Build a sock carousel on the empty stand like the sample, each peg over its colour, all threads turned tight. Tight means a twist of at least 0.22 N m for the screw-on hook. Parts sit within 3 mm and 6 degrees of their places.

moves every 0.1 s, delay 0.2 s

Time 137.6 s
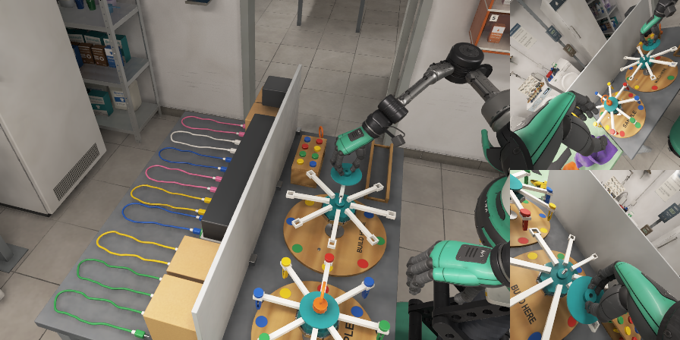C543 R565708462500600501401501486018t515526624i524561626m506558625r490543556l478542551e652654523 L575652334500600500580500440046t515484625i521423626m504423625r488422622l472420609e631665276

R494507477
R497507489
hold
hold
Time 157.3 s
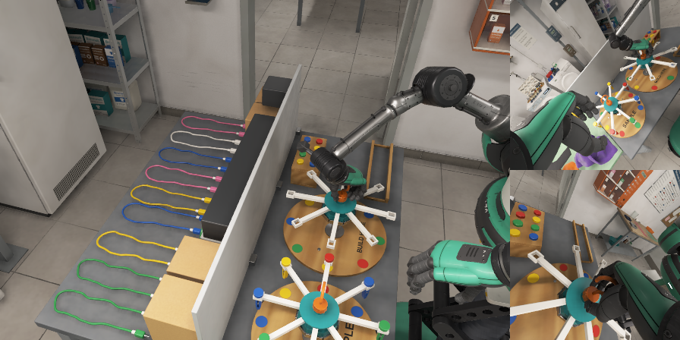C543 R560714446501600503580497560024t516527624i521567625m504564625r487559622l472561609e609634459 L575651334500600500580500439046t515484625i521423626m504423625r488422622l472420609e631665276

R500500499499498500500t500498500i499501500m500502500r500503500l500503500
R501500499499479500500t500498500i500502500m500502500r500503500l500503500e501498511
R501500500500457500500t500495500i500504500m500506500r500506500l500506500e505496525
R501500499500445500500t499493500i500508499m500509500r500510500l500511500e508494530
R500499499500442501500t499495500m500507500r500511500l500511500e510495534
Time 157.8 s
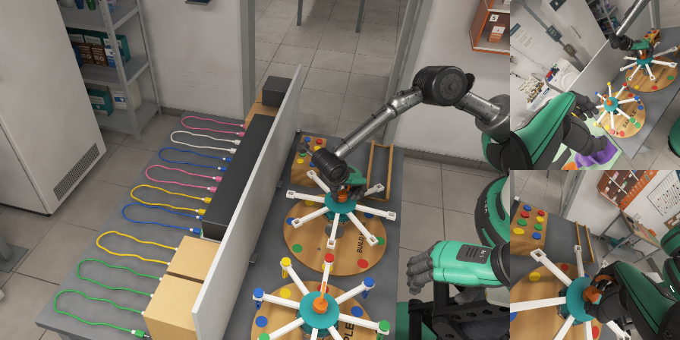C543 R560714446501600503573497568029t516524624i521570626m504567625r487562622l472564609e609633460 L575652333500600500580500440046t515484625i521423626m504423625r488422622l472420609e631665276

R500498499500442501500i500503500r500509500l501509500e512499541
R501499500500442501500i500499500e513508549
R501499501501442501500
R500499501501442502500i500498500r500501500
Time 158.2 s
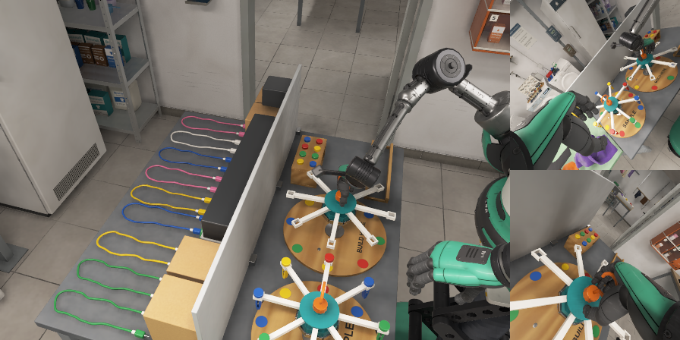C543 R560714445500600502500498600043t516518624i521577625m504575625r487573622l472576610e613632475 L575652333500600500580500440046t515484625i521423626m504423625r488422622l472420609e631665276

R500499501500443501500
R501499501500443501500
R501500502500442501500e538510546
R500500503500443501500
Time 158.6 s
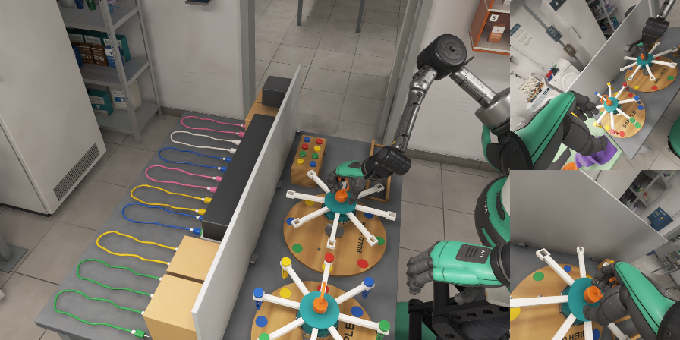C543 R560714445498600501426498567042t516518624i521575625m504575625r487575622l473578610e623633494 L575652333500600500580500439046t515484625i521423626m504423625r488422622l472420609e631665276

R500500503500449501500e532513531
R500501503500455500500
R499500502500459500500
R498500502500462500500
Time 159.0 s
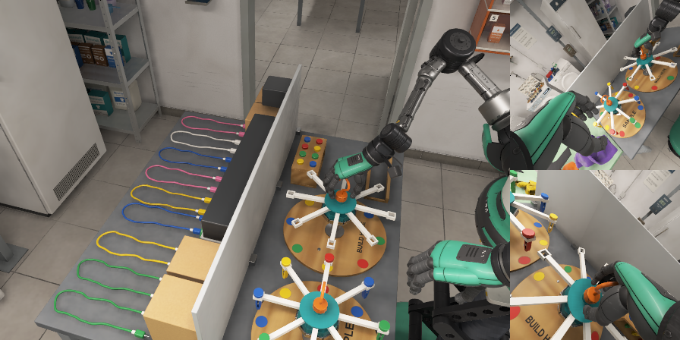C543 R561714445498600499401497486042t515518624i521575625m504575625r487576622l473578610e639639512 L575652334500600500580500440046t515484625i521423626m504423625r488422622l472420609e631665276

R498500502500464500500e502526512
R498500503500464500500e498539513
R499501504500461500500e492549509 Le500500500
R499501503500456500500e485549502
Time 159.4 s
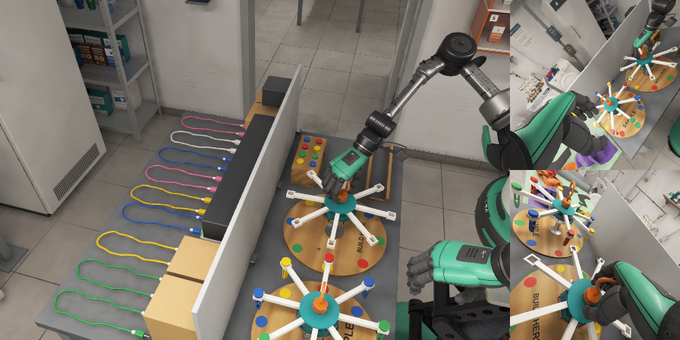C543 R561714445499600498423498437042t515518624i521575625m504575625r487576622l473578610e641649518 L575651333500600500580500440046t515484625i521423626m504423625r488422622l472420609e631665276

R499501502500452500500
R499500501500447500500
R499500500500443500500e459512471
R499500499500441500500
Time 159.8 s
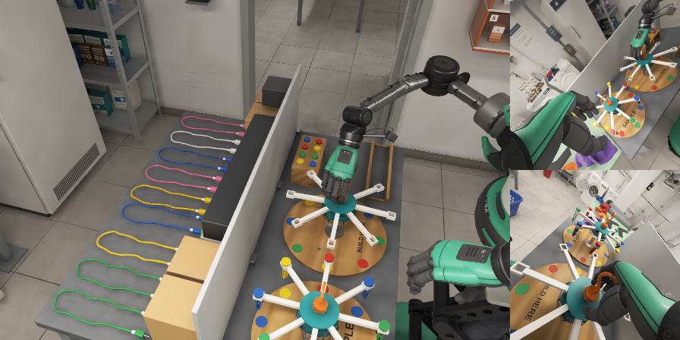C543 R561714446501600498467498406042t515518624i521575625m504575625r487576622l473578610e635663517 L575652334500600500580500440046t515484625i521423626m504423625r488422622l472420609e631665276

R499500499500441501500e457502458
R499501499500441501500e461496454
R499500500501442501500
R500500499502442501500e471490453
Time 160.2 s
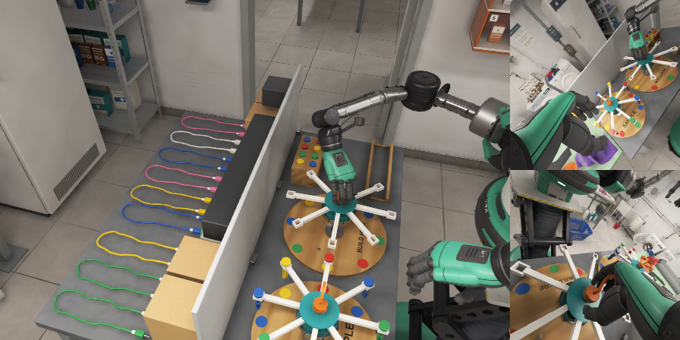C543 R560714446502600497556496417042t515518624i521575625m504575625r487576622l473578610e615666499 L575652333500600500580500440046t515484625i521423626m504423625r488422622l472420609e631665276

R500500498502441501500e479481456
R500499498502441501500e485466458
R500499499502450501500e491465466
R500499501502472500500
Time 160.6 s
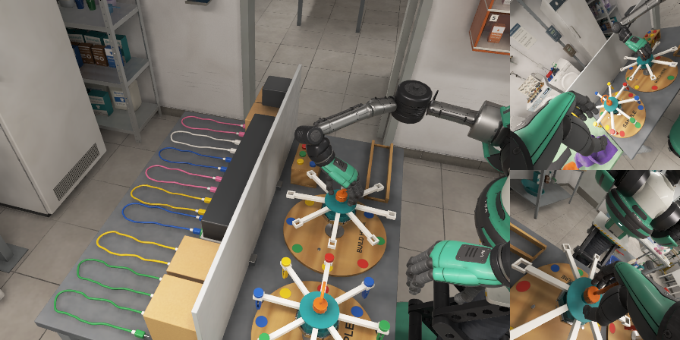C543 R560714446503600499597497475042t515518624i521575625m504575625r487576622l473578610e607662485 L575652334500600500580500440046t515484625i521423626m504423625r488422622l472420609e631665276

R500500502501490500500
R499500502
hold
hold
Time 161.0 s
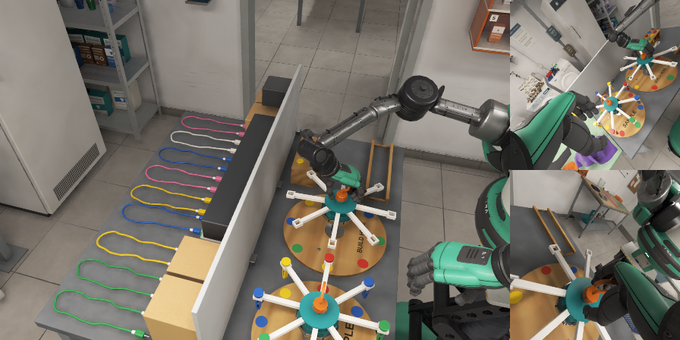C543 R560714446503600501598497521042t515518624i521575625m504575625r487576622l473578610e605654476 L575652333500600500580500440046t515484625i521423626m504423625r488422622l472420609e631665276

hold
hold
R500500499
hold
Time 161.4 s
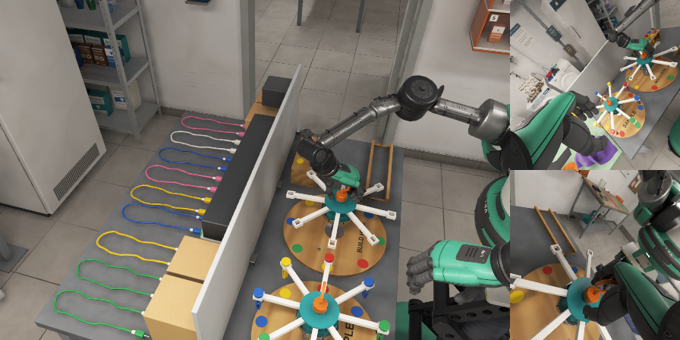C543 R560714446503600501598497521042t515518624i521575625m504575625r487576622l473578610e605654476 L575652333500600500580500440046t515484625i521423626m504423625r488422622l472420609e631665277

hold
hold
Rt500504500i500496500m500496500r500495500l500497500
R501500500t500505500m500495500
Ri500495500m500495500r500495500l500497500
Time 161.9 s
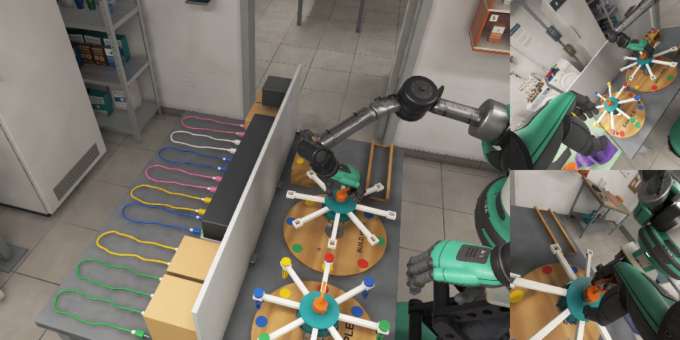C543 R560714445503600502598497521042t515518624i521575625m504575625r487575622l473578610e605654476 L575652333500600500580500440046t515484625i521423626m504423625r488422622l472420609e631665276

Rt499504500i500496500m500495500r500495500l500497500
Rt499504500i500501500m500495500r500495500l500496500
Rt500504500i500501500m500495500r500495500l500496500
Rt500504500m500495500r500495500l500496500
